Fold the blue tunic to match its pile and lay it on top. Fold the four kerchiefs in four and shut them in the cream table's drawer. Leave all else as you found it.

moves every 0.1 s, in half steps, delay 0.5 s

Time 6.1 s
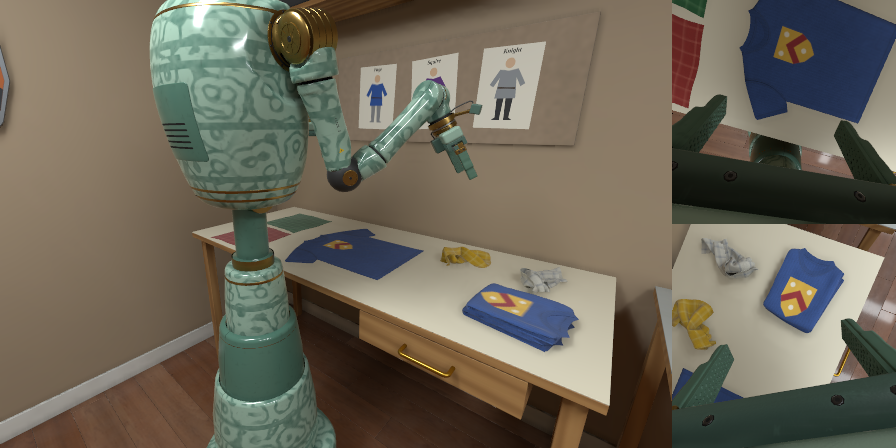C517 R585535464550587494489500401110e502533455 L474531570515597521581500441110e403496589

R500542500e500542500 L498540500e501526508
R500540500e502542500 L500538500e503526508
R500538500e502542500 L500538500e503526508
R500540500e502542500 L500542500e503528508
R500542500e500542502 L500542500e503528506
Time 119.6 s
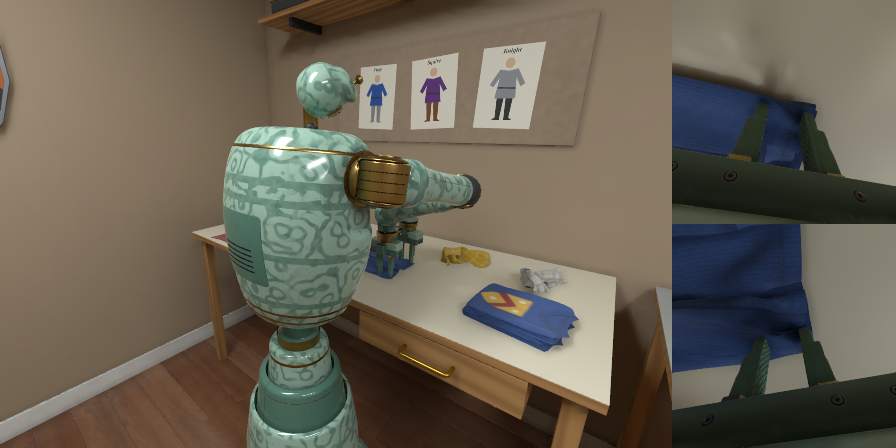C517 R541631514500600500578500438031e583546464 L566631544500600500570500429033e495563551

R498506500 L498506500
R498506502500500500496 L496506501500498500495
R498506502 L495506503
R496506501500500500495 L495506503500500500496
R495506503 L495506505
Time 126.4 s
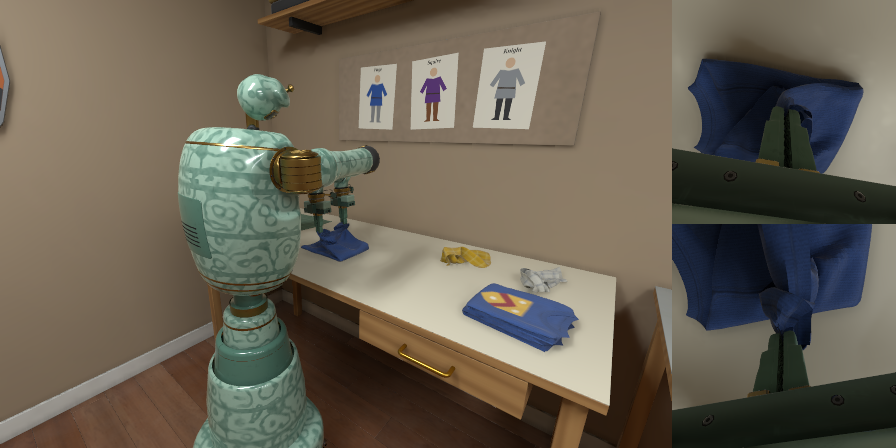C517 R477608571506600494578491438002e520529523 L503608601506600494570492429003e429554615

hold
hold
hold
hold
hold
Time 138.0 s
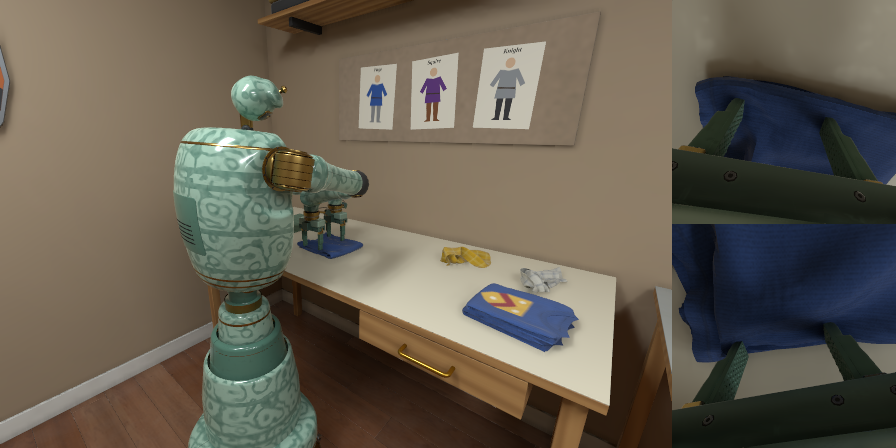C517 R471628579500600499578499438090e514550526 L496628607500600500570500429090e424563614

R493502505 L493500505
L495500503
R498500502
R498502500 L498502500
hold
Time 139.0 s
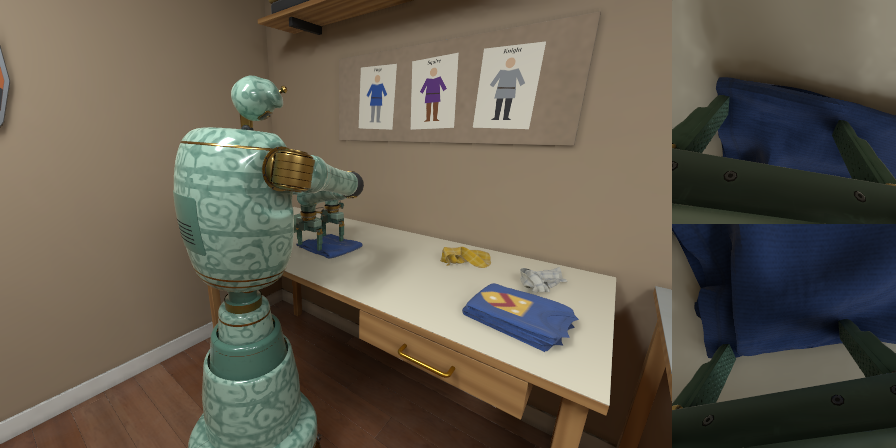C517 R468629581500600499578499438106e510551528 L493630610500600500570500429106e421564616

R512450488502500500492 L498450500500500500495
R526460473 L498458500
R538472461498500500490 L498470502500500502494
R543476455 L496476501
R543476455500500502490 L496476501500500500494
R541476455 L495474503
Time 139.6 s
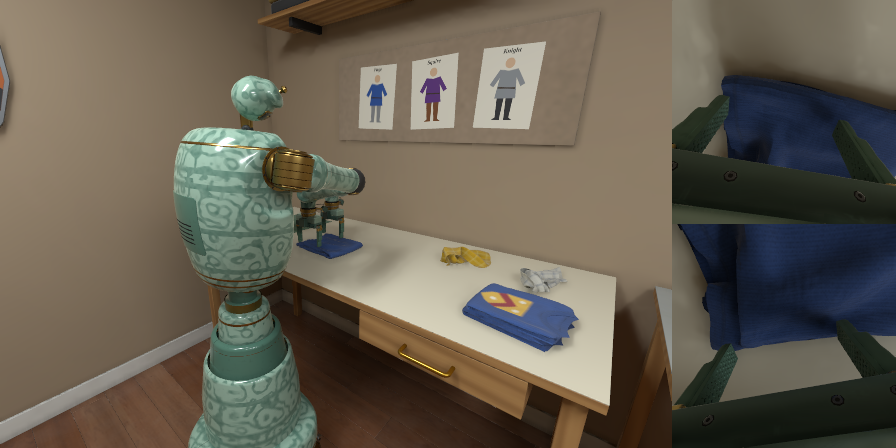C517 R468624581500600500578500438102e512548528 L493624610500600501570500429106e421561617

R543476454498500500490 L495474503500500500494
R543476454 L496476501
R540476457500500500495 L496478501500500500497
R533482466 L498482502
R524486475 L498486502
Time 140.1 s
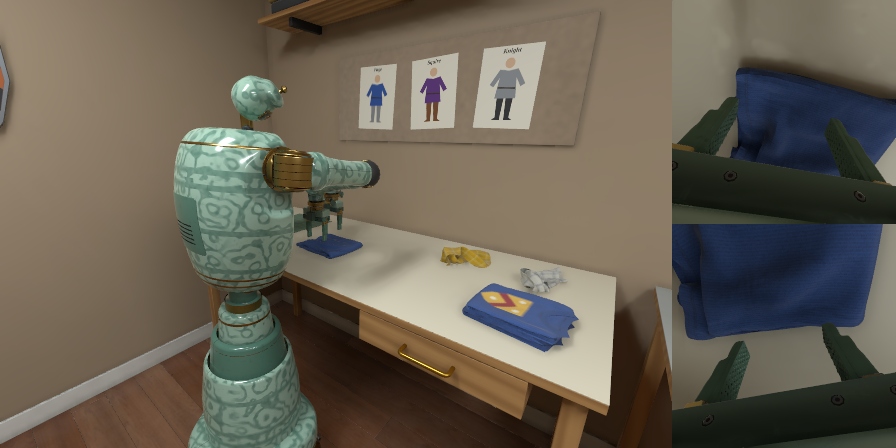C517 R479614570499600501579501438075e527539516 L492615611500600500570500429089e420555620

R512494486 L498492502
R503498496
hold
hold
R506502503 L484494496
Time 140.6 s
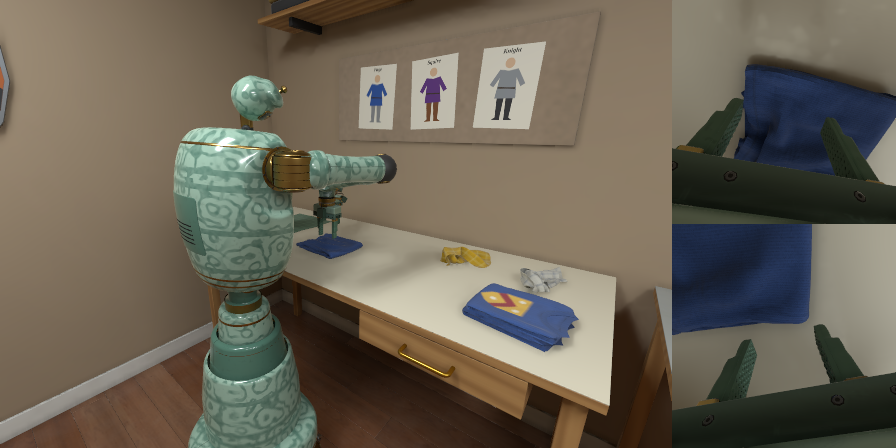C517 R490609559499600501579501438060e536534505 L491609611500600500570500429080e419552622

R513506506500502502496 L469488494502502498495
R519510511502506502500 L451482491505504497500
R524512514503506505496 L437478489506504497497
R526512516503506505500 L431476488506504497500
R526514516503506505497 L431476488505506495497
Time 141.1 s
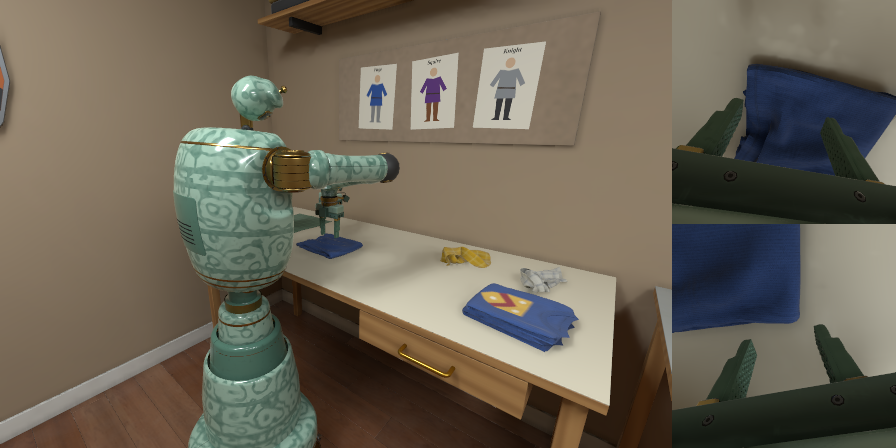C517 R491608558500600501579501438060e536534505 L491608612500600500570500429080e419552622

R526514516505506505500 L431476488505506497500
R528514516505506505497 L431476486505504497496
R528514514503506505500 L433476487505504497500
R526514514503508505500 L431476488505504497497
R526512516504506503500 L431478488506504497500
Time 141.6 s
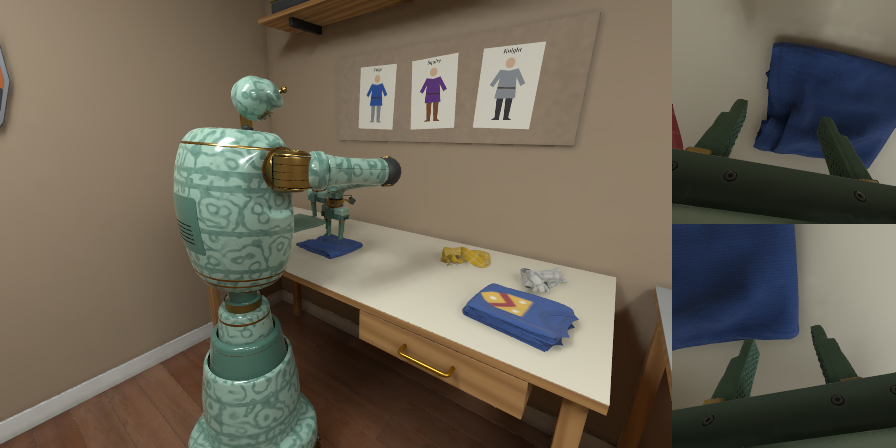C517 R497611562496600502575504435051e537538502 L475603609504600506568501427069e402548628

R526512516504506503496 L433478489506504497500
R521510511504506503500 L445482490504504499500
R515506508504504503500 L463486493502504498500
R507504505 L480492495
L492498499
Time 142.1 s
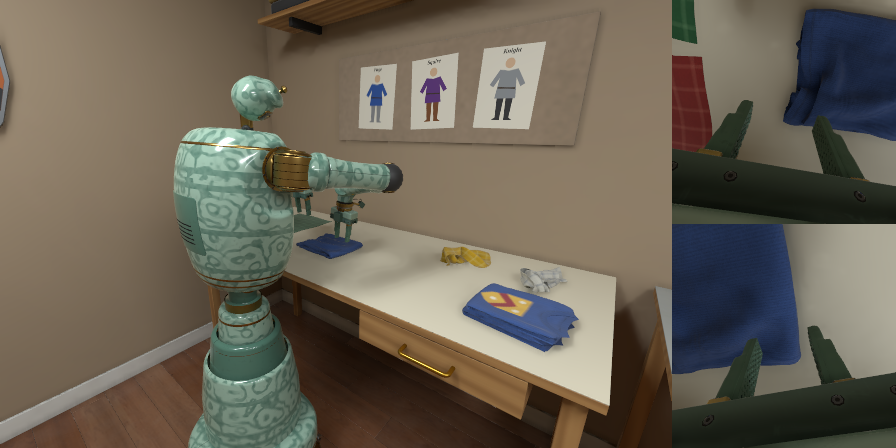C517 R504615566492599506571510431048e538542500 L459597606509599510565502424062e388545631

hold
R500498498
R500500500
R500506502
R499514506
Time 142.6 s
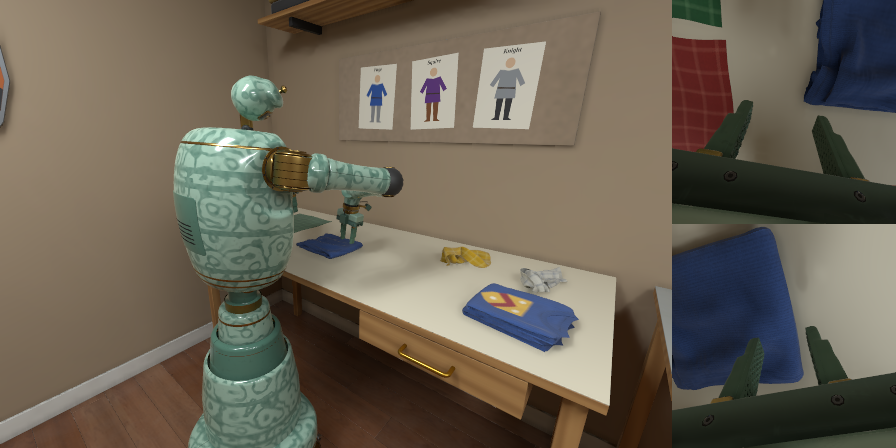C517 R509618569490599509568513428044e538544498 L446593604512598513562503422062e375541630

R499524508500502500500
R499532510
R499536508500502500500
R497536504
R498530502
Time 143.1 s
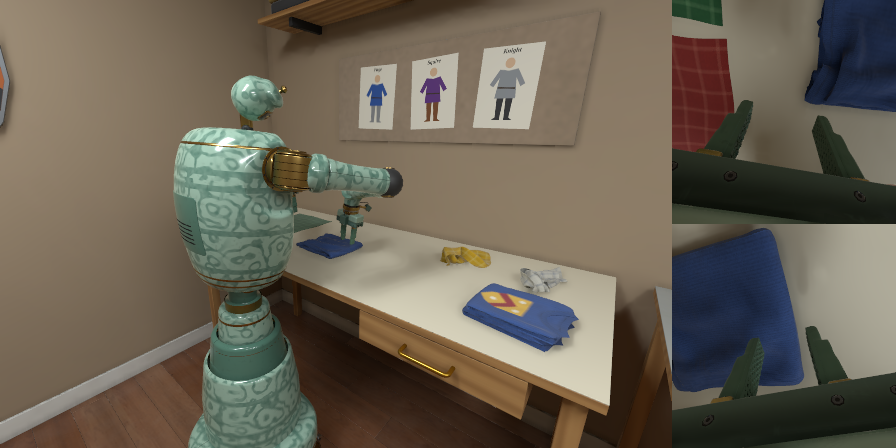C517 R509619569490599509568513428044e538545499 L446593604511599513562503422062e375541630

R500520500
hold
R500502500
hold
hold
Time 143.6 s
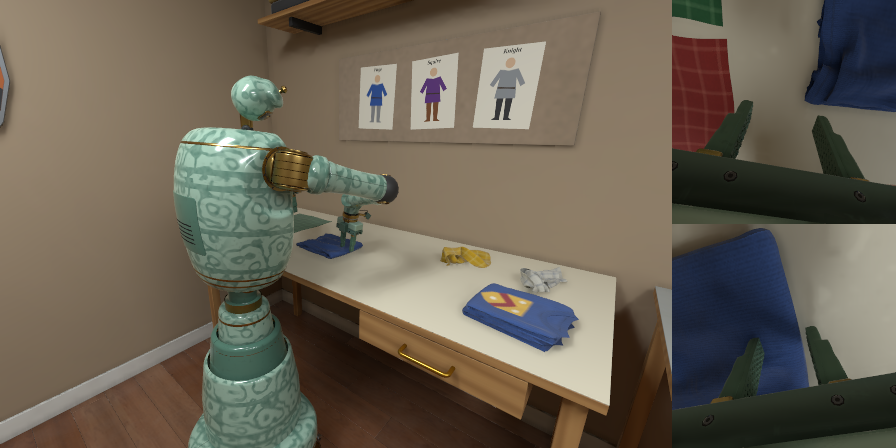C517 R509629571490599509567513427044e535551501 L446593604511599513562503422062e376541630

hold
R498502500
R498504500
R500506498
R500506498
R500506498
R498506500
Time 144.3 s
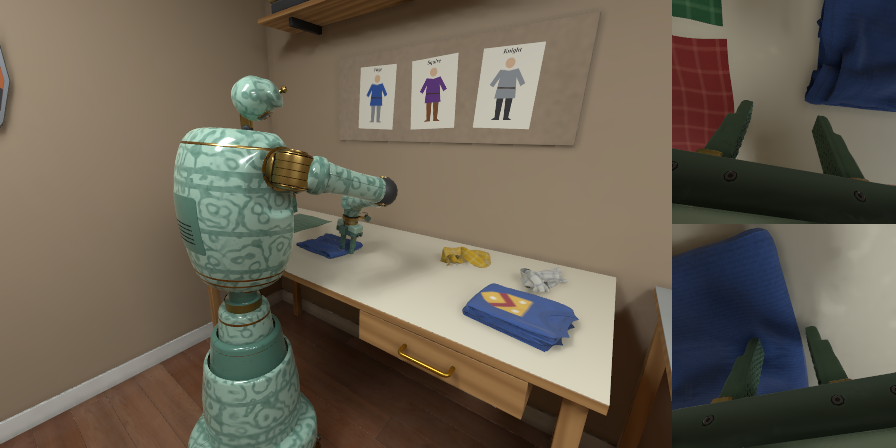C517 R509630571490599509567513427044e534552501 L446593604511599513562503422062e376541630

hold
R500504498500500500495
R500506500
R498506500498500500495
R498506502
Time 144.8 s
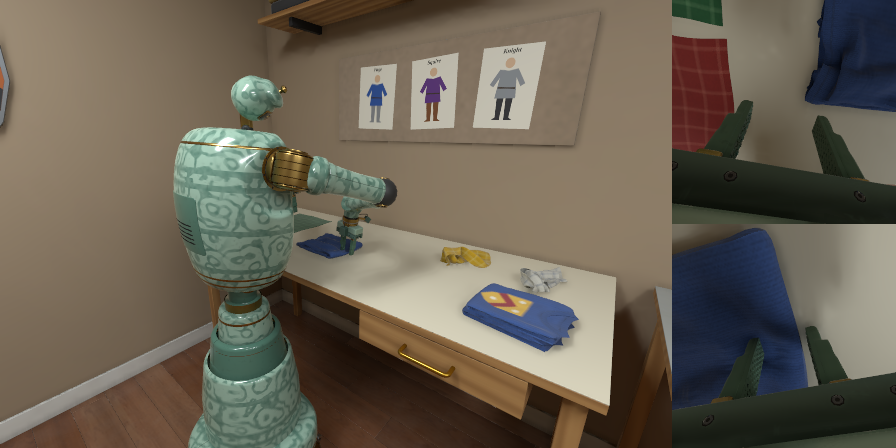C517 R509631571490599509567514427044e534553501 L446593604511599513562503422062e376541630

R496506501500500500494
R496506501
R498506502500500500495
R496506501
R496506501498500500495
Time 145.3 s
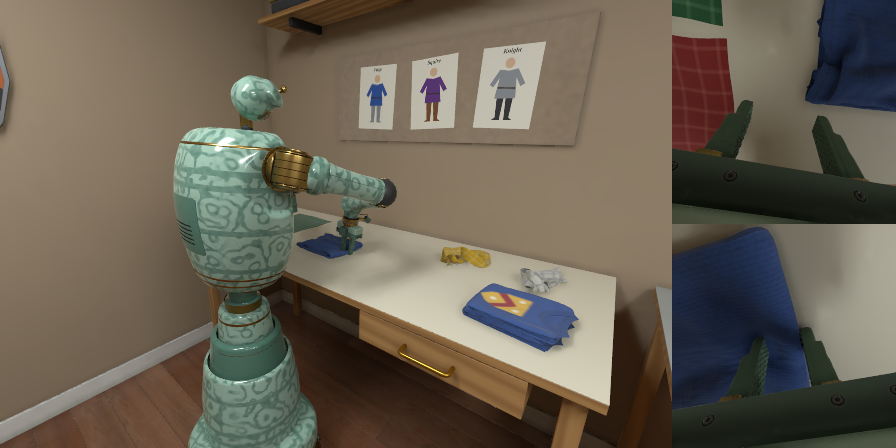C517 R509632572489599509567514427034e534554501 L446593604511599513562503422062e376541630

hold
R498506502498500500495
hold
R498506502500500498496
R496506501
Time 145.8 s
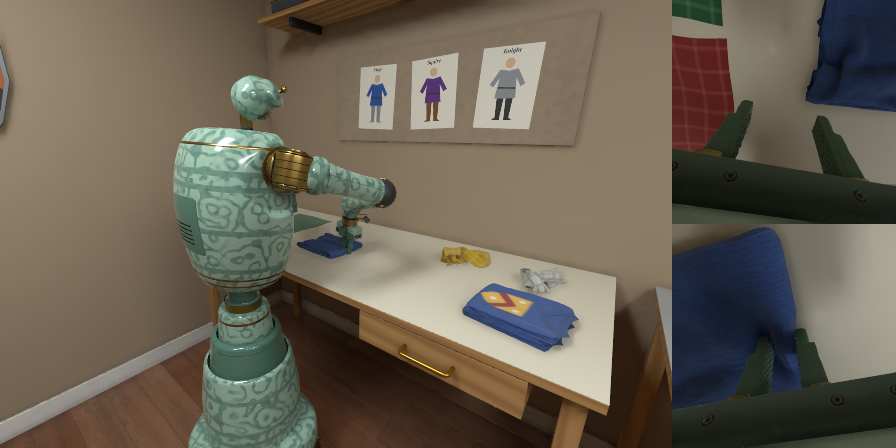C517 R508632572489599510567515427019e534554502 L446593604511599513562503422062e376541630

R496506501498500500496
hold
R496508501
hold
R496506501
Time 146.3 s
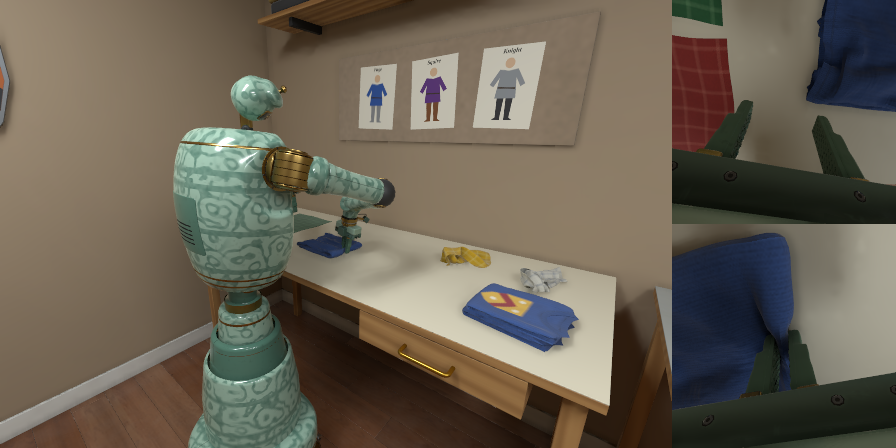C517 R507632573489599510567514427011e533554503 L446593604511599513562503422062e376541630

hold
R498506502
hold
hold
R498506500
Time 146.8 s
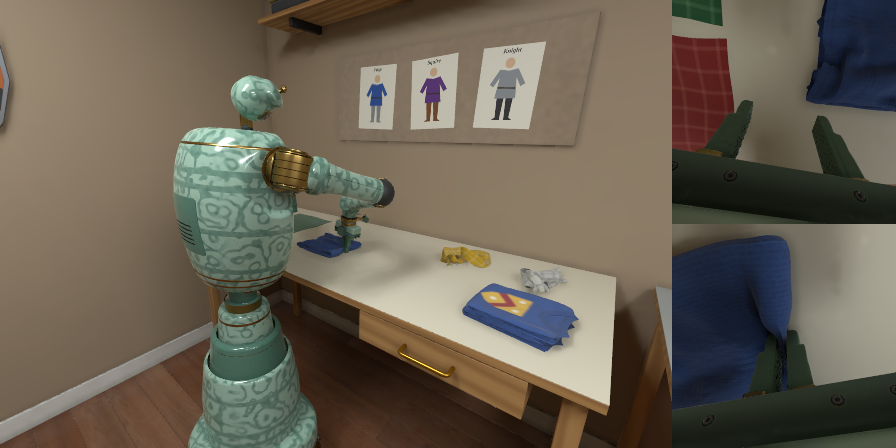C517 R507632574489599509567514427007e533554504 L446593604511598513562503422062e376541630

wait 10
R498496502
R496484501
R493470505
R491458505500500498500
R491452507
R491454509
R488456510498498498500
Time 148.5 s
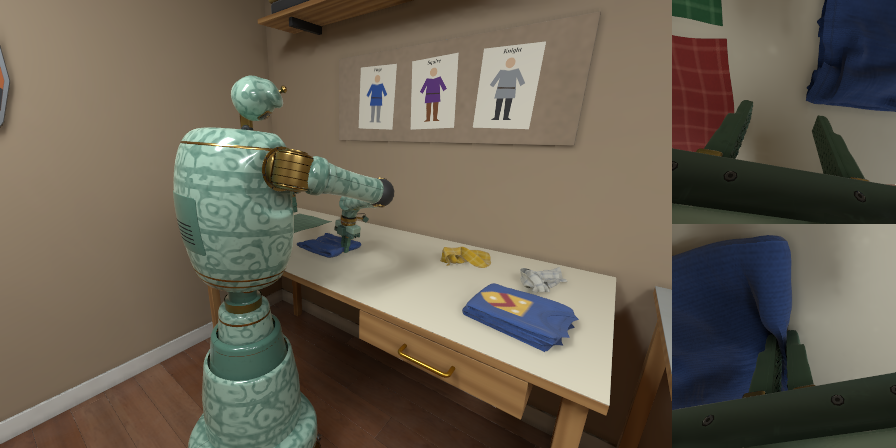C517 R506631574489599509567514427007e533553504 L446593604511599513562503422062e376541630

R486454510
R486454510498500498500
R486456512496500497500
R488456512
R488456510498500498500
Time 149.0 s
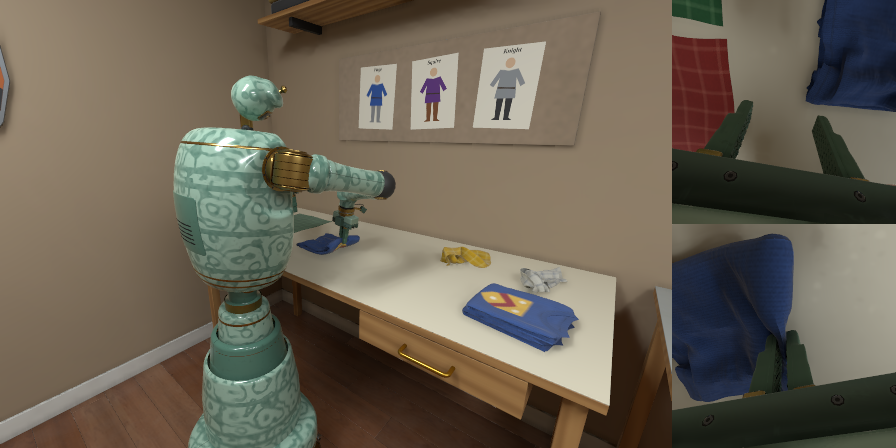C517 R504620576490599509567513427007e533546506 L446593604511599513562503422062e376541630

R486456510498500498500
R486456512498500498500
R484458512496500497500
R482458512496500497500
R480458511497500495500
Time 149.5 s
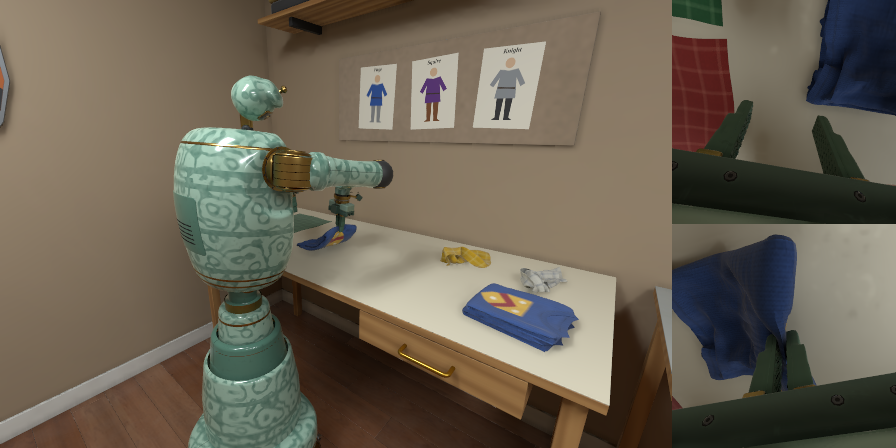C517 R501607579493600507568510427007e532537511 L446593604511599513562503422062e376541630

R480458511497500495500
R482460514497500495500
R482460514497500495500
R482458512497500495500
R481458509496500497500
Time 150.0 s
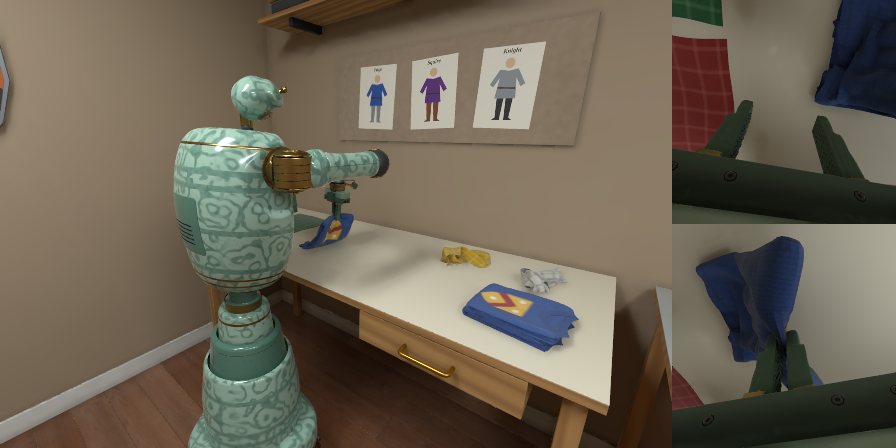C517 R497597582495600505568507427007e529531515 L446593604511599513562503422062e376541630

R483456508
R485456504498500498500
R488454502
R488454500
R490452499
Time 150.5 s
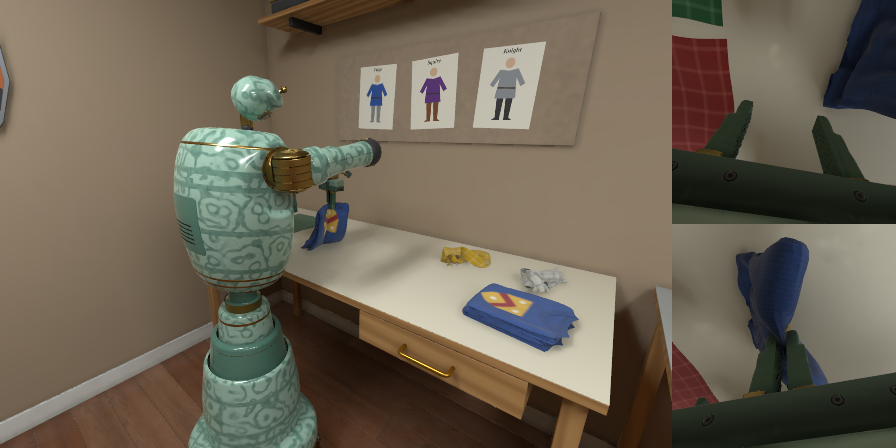C517 R492586586499600501568501427007e523522521 L446593604511599513562503422062e376541630

R490454499
R492462499
R494474499
R496486499
hold
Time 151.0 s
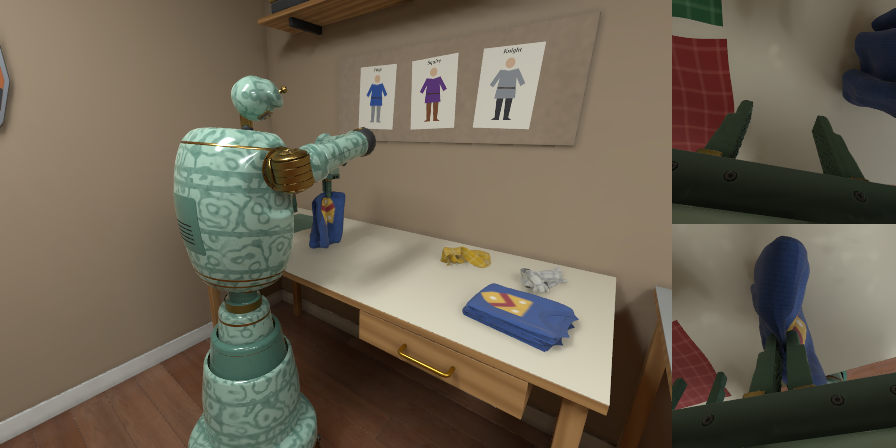C517 R487572587501600500568500427007e518512522 L446593604511599513562503422062e376541630

hold
hold
hold
hold
hold
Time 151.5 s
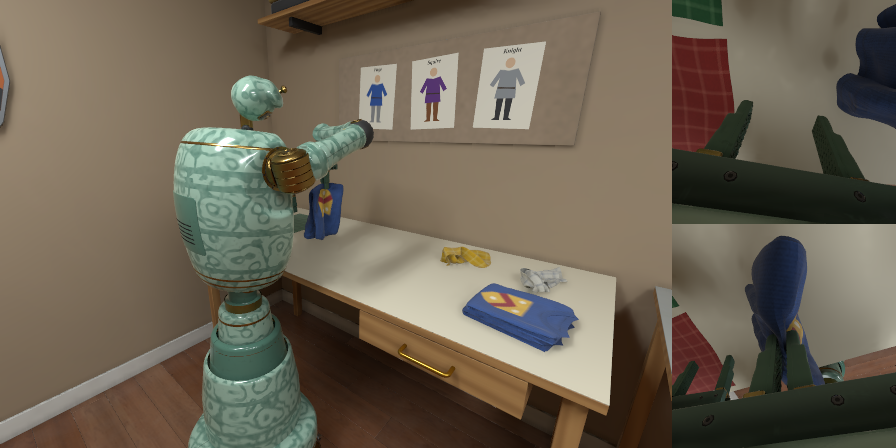C517 R486565587500600500568500427007e517508522 L446593604511599513562503422062e376541630

hold
hold
hold
hold
hold
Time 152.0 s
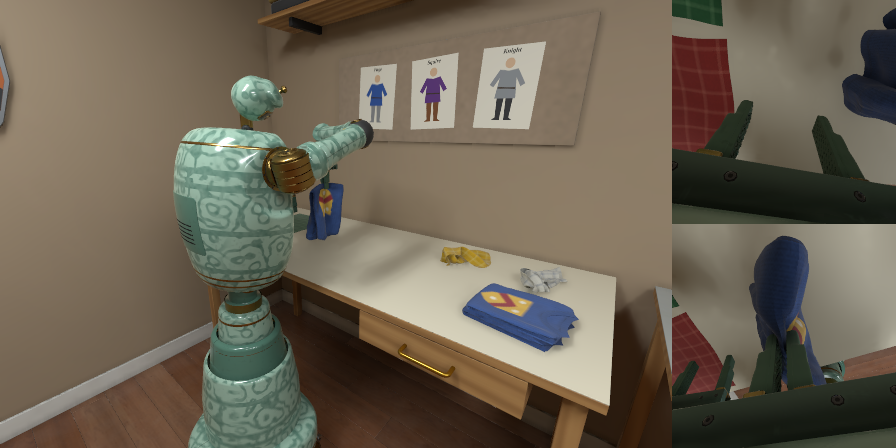C517 R486565587500600500568500427007e517508522 L446593604511599513562503422062e376541630

hold
hold
hold
hold
hold
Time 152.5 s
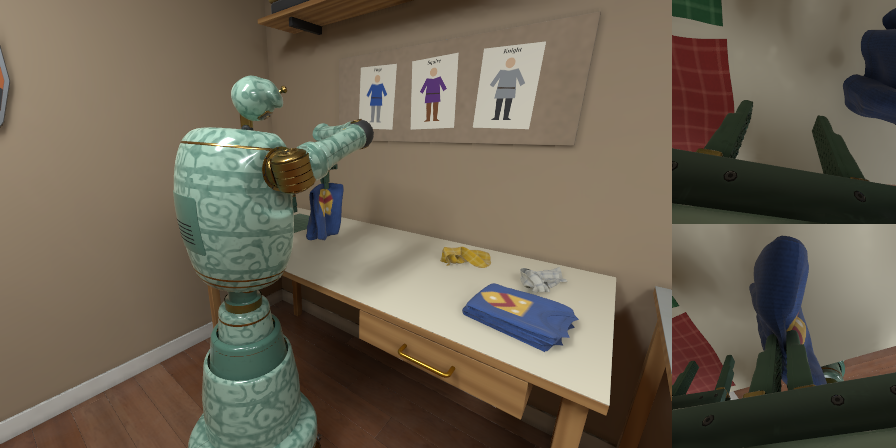C517 R486565587500600500568500427007e517509522 L446593604511599513562503422062e376541630

hold
hold
hold
hold
hold
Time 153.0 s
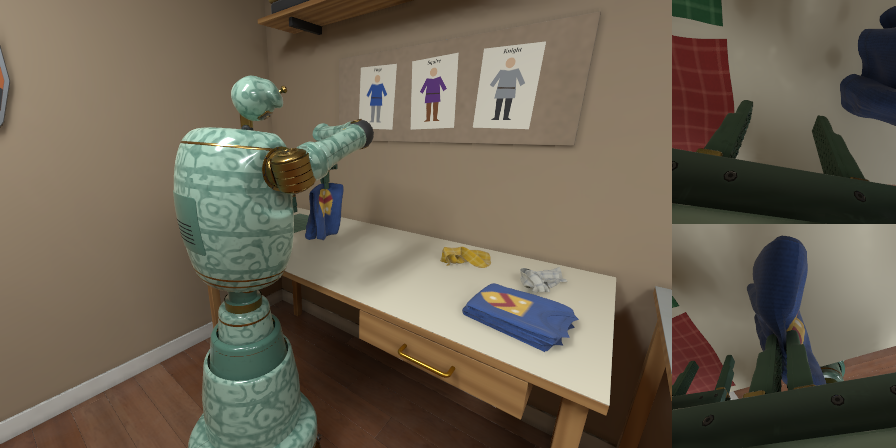C517 R486565587500600500568500427007e517509522 L446593604511599513562503422062e376541630

hold
hold
B500499500
B500494500
B501486499
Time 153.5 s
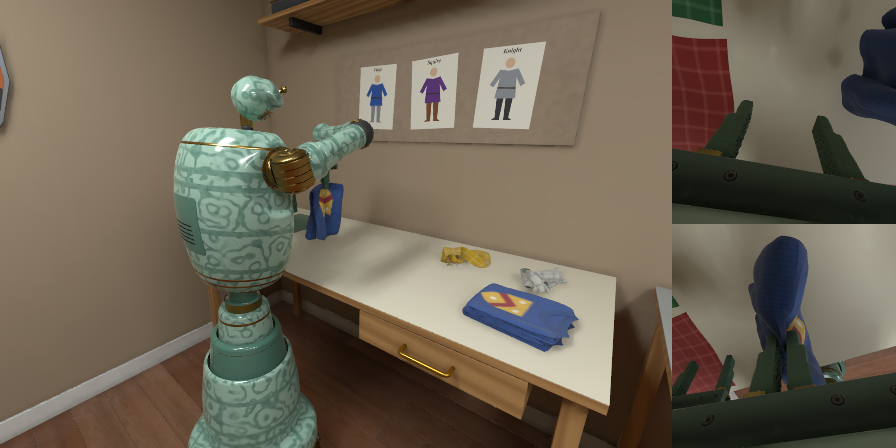C517 R486565587500600500568500427007e517509522 L446593604511599513562503422062e376541630

B501477499
B501470499
B501463498
L500498498 B501456498
B502450498
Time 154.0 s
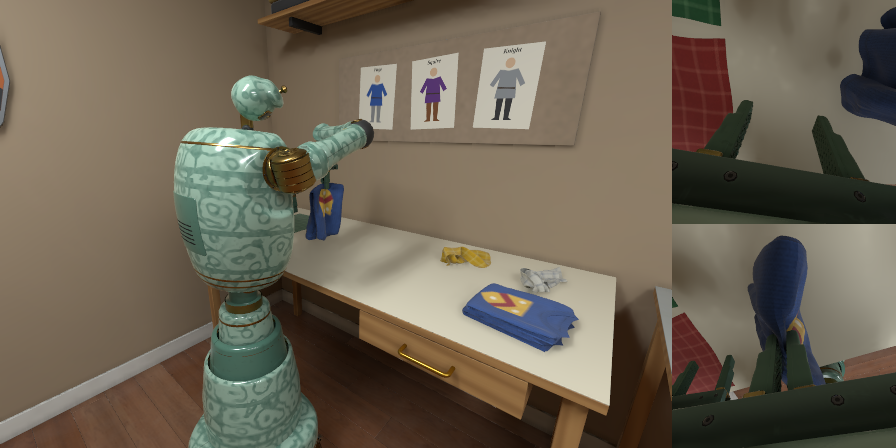C517 R487565586501600500568499427007e518509522 L447593603512599513562503422062e376541630

B502446498
B502440497
B502436497
B502436497
B503434497
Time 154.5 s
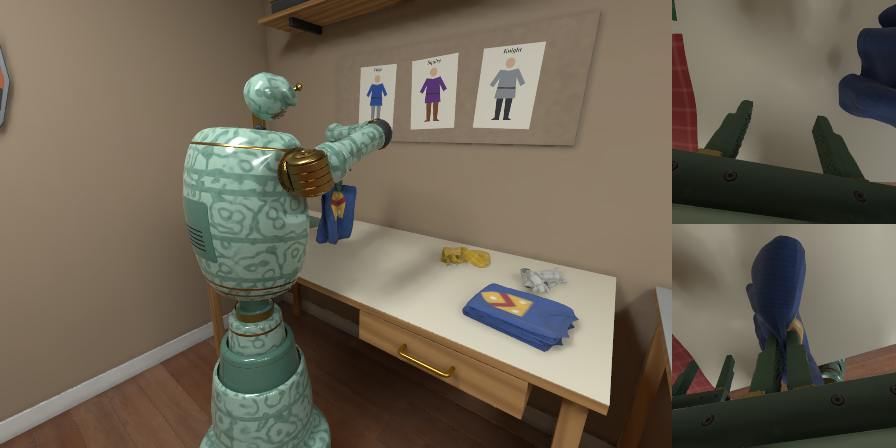C517 R504565569501600500568499427007e534509504 L464593586512599513562503421062e394541613

B503434498
B502435498
B502437497
B502438497
B502443498
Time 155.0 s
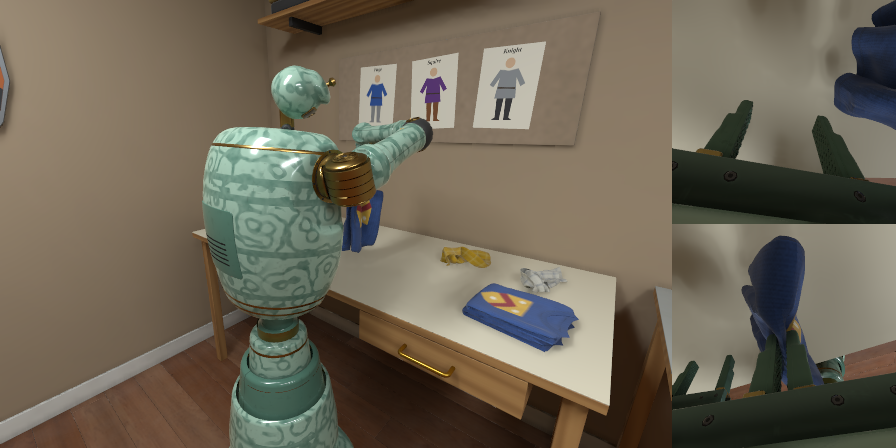C517 R526565546500600500567500426007e554509483 L487593563512599513561503421062e414541594

B502448498
B502453498
B501460498
B501466498
B501474499
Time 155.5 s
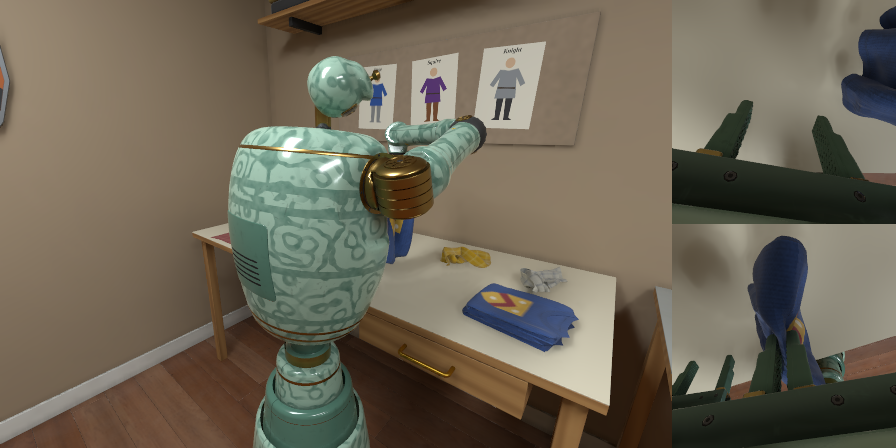C517 R554565517500600500566500425007e583509452 L514593535512599513560503420062e444541564

B501482499
B500490500
hold
hold
hold
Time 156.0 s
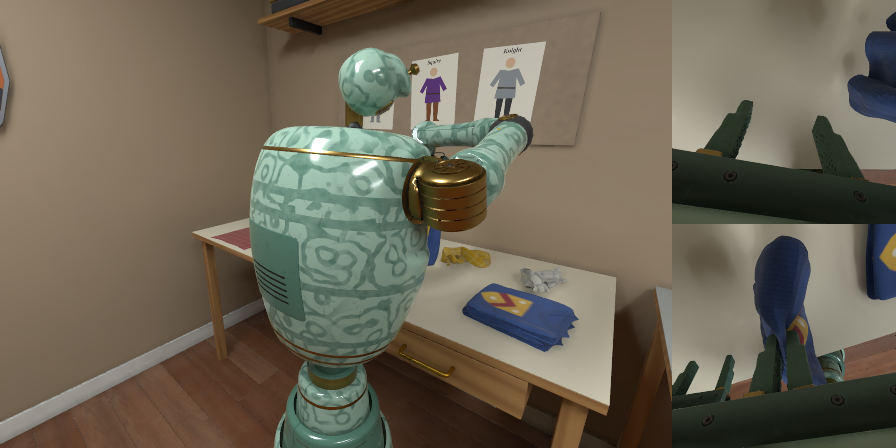C517 R569565502500600500566500425007e597509436 L529593520512599513560503420062e460541549

hold
hold
hold
hold
R500498498 L500498500500502500503
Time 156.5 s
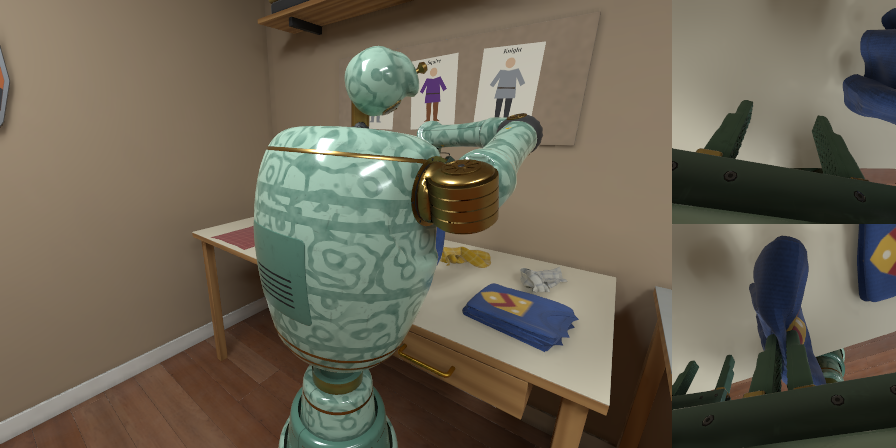C517 R570565500500600500566500425007e599509434 L531593518512599512560503420062e461541547

R507494491 L504494501500506502500
R515490482 L510488501497512504507
R526486471 L518482503497522506500
R533484464500498500500 L524478503495528505509
R536482461 L523476505495530507500
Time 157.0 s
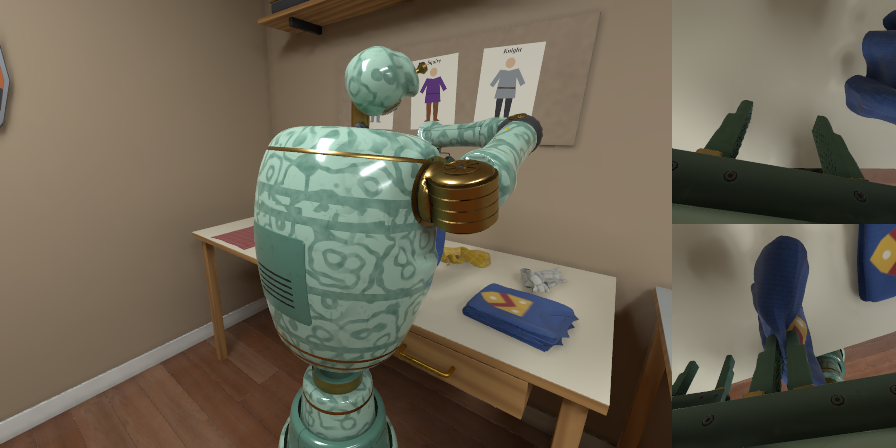C517 R570565500500600500566500425007e599508434 L531593518512599512559503419065e461541547

R534482460 L523476505497530508508
R534480462 L523476505495530507500
R536480463498498502500 L522476505495530507508
R536482461 L522478505495530507500
R538484459500498500500 L522480505497530508504
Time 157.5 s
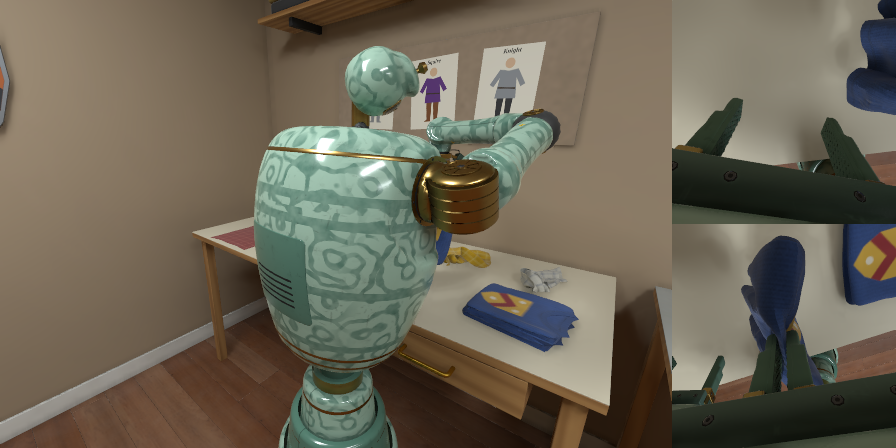C517 R577562492501600500567500425007e606506426 L536588519508599507541503409081e466539548

R540486459 L522482503497528504500
R542490457498500498500 L522486501498524502500
R545494456496500497500 L522490499498518498500
R545496454496500497500 L522492499499516496500
R547498452e521508450 L521494497499516496500
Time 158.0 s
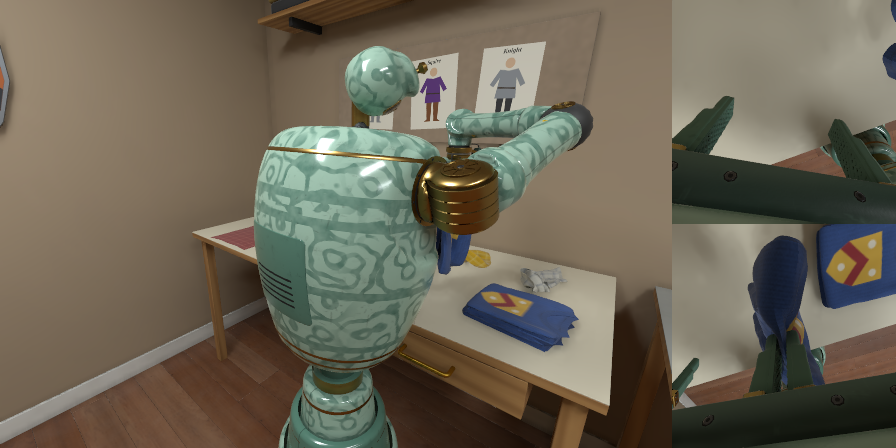C517 R587557482500600500568500426007e613504414 L542582521502600501513501401101e474537548

R547498452496500497500e519510454 L519496497499516496503
R547500454496500497500 L521496497499516496500
R547500454496500497500 L521494497499516496500
R549498452496500497500 L521494497499516496500
R549498452 L523496495499516496500
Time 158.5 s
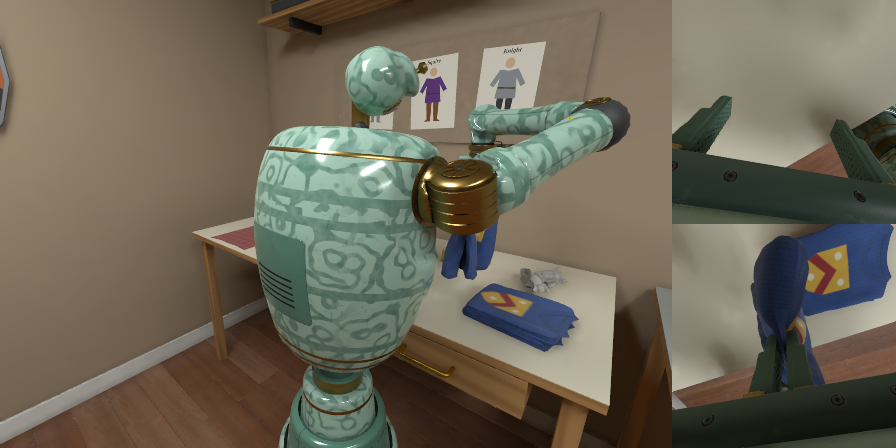C517 R599556471502600499568498426007e617503404 L548580521503600498496499400101e479537547

R549498454499500496500 L521496495501516496500
R549498454497500495500 L521494497501516496503
R547498452496500497500 L521494497499516496500
R547498452496500497500 L521496497497516495500
R547500454 L521496495499516494500
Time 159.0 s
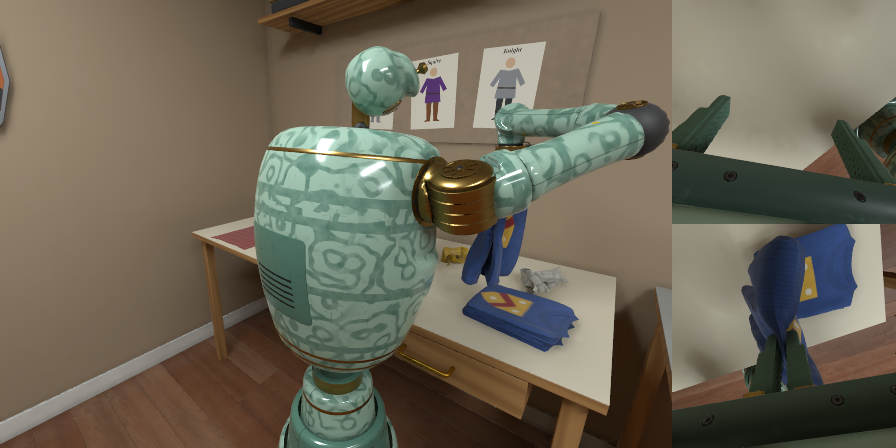C517 R614556457503600497568495426007e622506388 L554579520506600496478497402104e484539546

R547500454498500498500 L521496497499516494500
R547498454497500495500 L521494497499516496500e517514492
R549498454 L521494495499516496500
R549498454496500497500 L521496497499516496500
R547498452496500497500e500518470 L521496497499516496503
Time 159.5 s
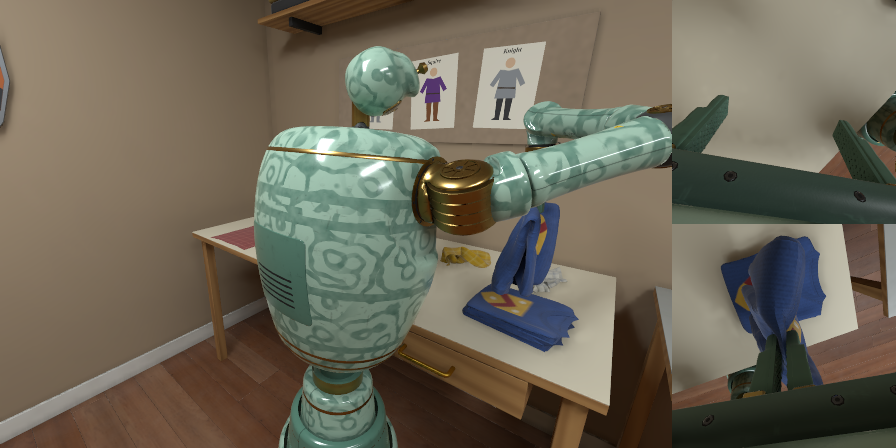C517 R627556444506600494568492427007e624508376 L560578520509599494463497407107e488541545

R547498454499500496500 L521494497499516496500
R547500456499500496500 L519494495499514496500
R538498463 L515496496501512496500
R526498473498500498500 L510498497501510496500
R512498486 L506498499
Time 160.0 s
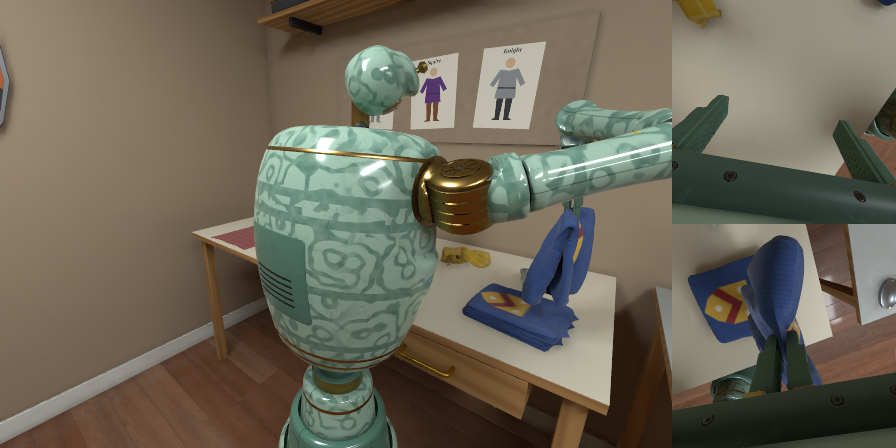C517 R641556432508599492568488427007e624512366 L566576519512599490449497414110e493544543

hold
hold
hold
hold
hold
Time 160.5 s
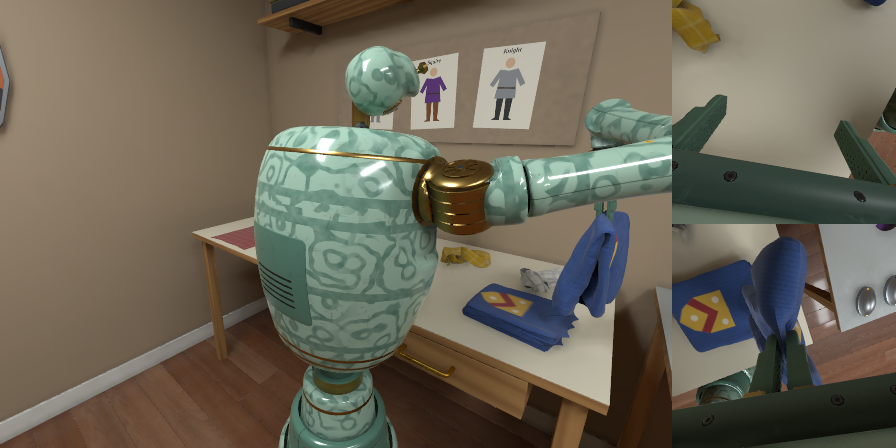C517 R650556423510599491567486427007e623514360 L570576518513598488440499420110e497545542

R498498502
hold
hold
hold
hold
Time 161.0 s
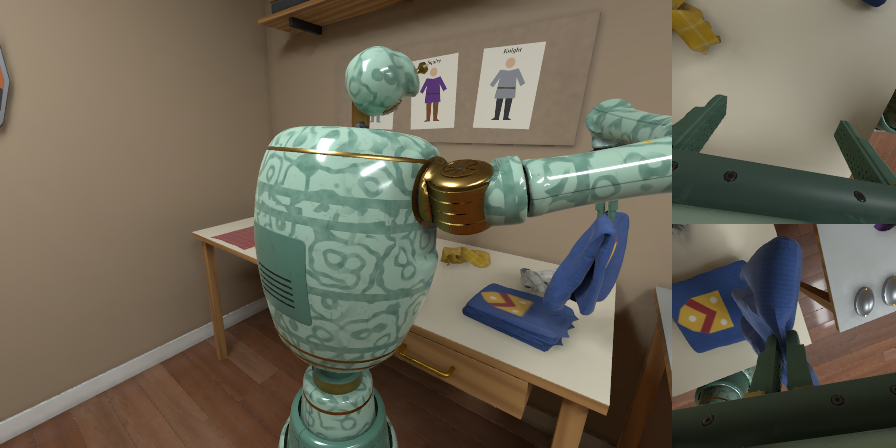C517 R650556423511599491567486427007e623514360 L570576518513598489441499420110e497545542

hold
hold
hold
hold
hold
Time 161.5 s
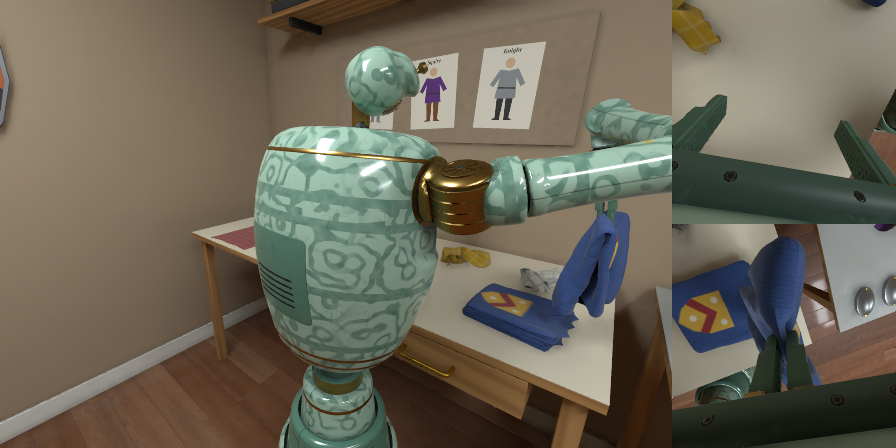C517 R650556423511599491567486427007e623514360 L570576518513598489441499420110e497545542

hold
hold
hold
hold
hold
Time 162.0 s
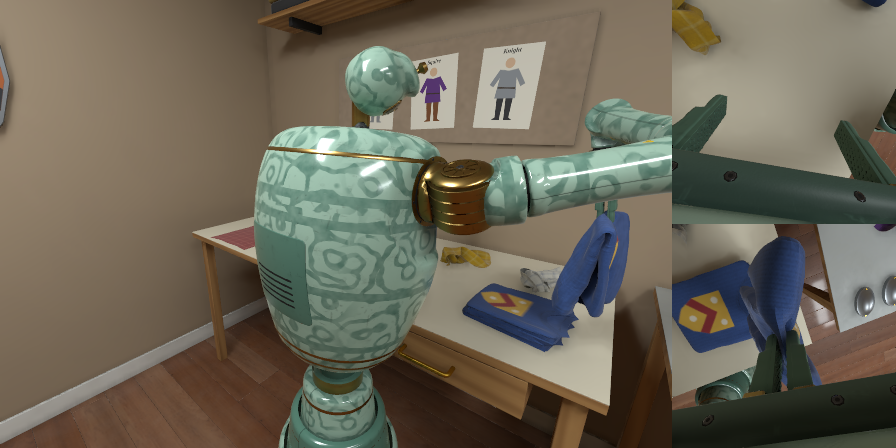C517 R650556423511599491567486427007e623514360 L570576518513598489441499420110e497545542

R498508498 L502496500500502502500
R499520496498500500500 L508492499502504502500
R501532494496500497500 L516488498504506503500
R501542494 L520486499504508503500
R499542496497500495500 L520484499504508503500
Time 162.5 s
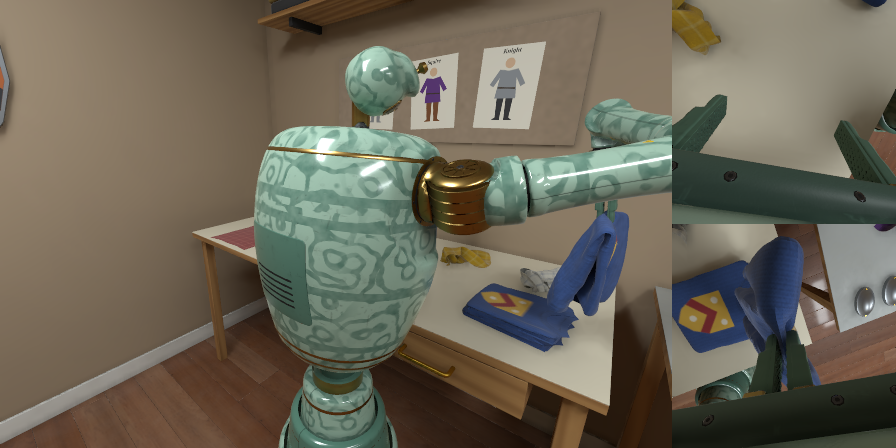C517 R650556423511599491567486427007e623514360 L570576518513598489441499420110e497545542

R492536503497502495500 L518486499505508505500
R484530512495500493500 L516488498504506503500
R479526519493500491500 L512490500502506502500
R474520525491500491500 L510490499504506503500
R472518526491500491500 L512492500504504501500
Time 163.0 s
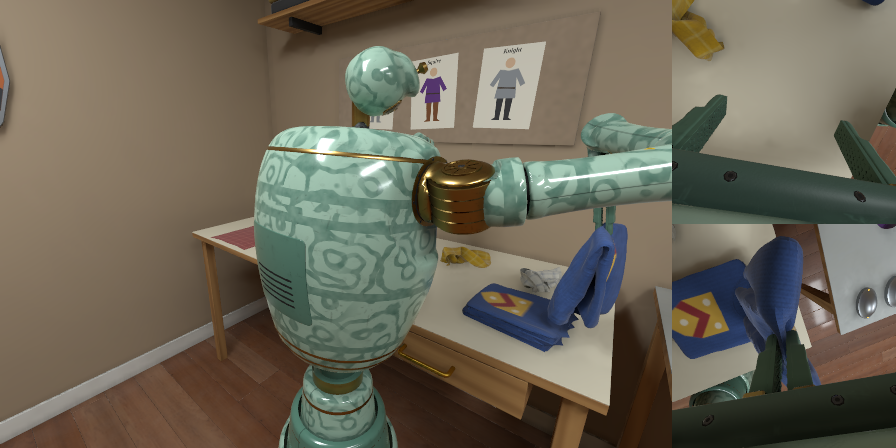C517 R650564422512599489567484427007e624517359 L574573518510599490437499423110e501542541

R472518526491500489500 L512492498502504500500
R472518526491500491500 L510490499502504502500
R472518528491500491500 L510490499504504503500
R472518526491500491500 L510492499504504503500
R472520526491500491500 L510492499502504500500
